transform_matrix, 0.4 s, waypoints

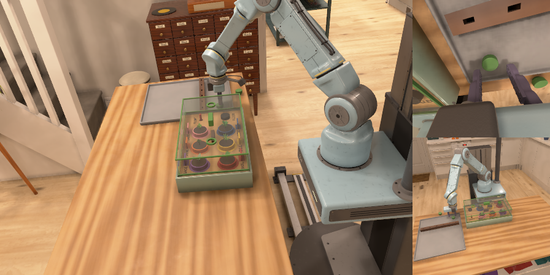R 434 -353 47, 0 0 -100, 0 -100 0, 42. Base. Camera 436 912 760, 5 -82 -57, -99 2 -11
matrix: 1.000 0.004 0.000 0.434 0.004 -1.000 -0.003 -0.353 0.000 0.003 -1.000 0.047; gripper: 0.042
base: 0.000 0.000 0.000

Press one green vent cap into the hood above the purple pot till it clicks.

matrix: 1.000 0.004 0.001 0.438 0.004 -1.000 -0.003 -0.354 0.001 0.003 -1.000 0.029
